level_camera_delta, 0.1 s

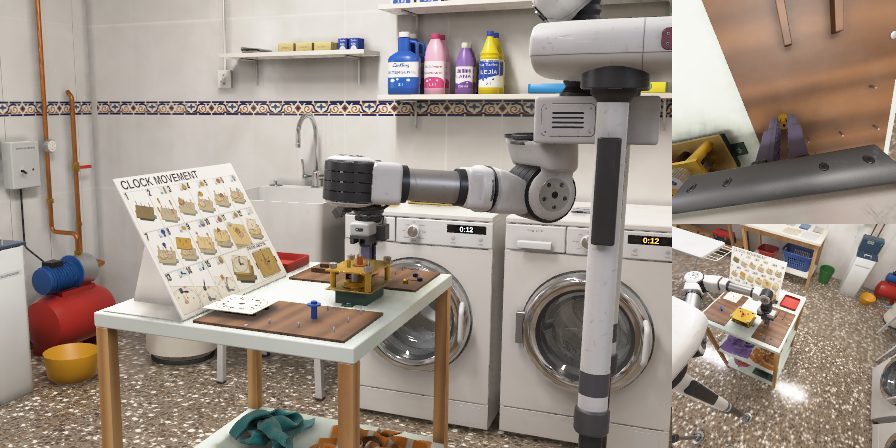R 74 384 1710, 0 100 0, 41 0 91, 11. Base. Camera 403, 0 16 99, 100 0 0

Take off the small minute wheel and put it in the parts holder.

R500501500500500500513 B500500500
